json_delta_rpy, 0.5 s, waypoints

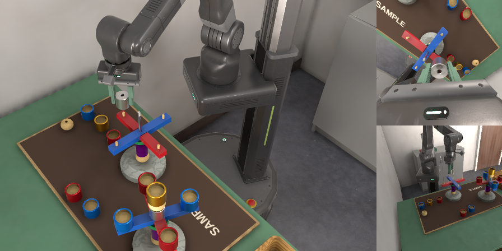R 449 268 301, 1 0 -100, 95 -32 1, 39. Base. Camera 516 1183 1147, -19 -66 -73, -97 26 2

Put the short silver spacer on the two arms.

{"arm": {"position": {"x": -40.5, "y": 22.2, "z": -8.9}, "rotation": {"roll": 0.0, "pitch": 0.3, "yaw": 3.7}, "grip": 0.27}, "base": {"forward": -0.1, "left": 0.0, "turn_left": 0.0}}
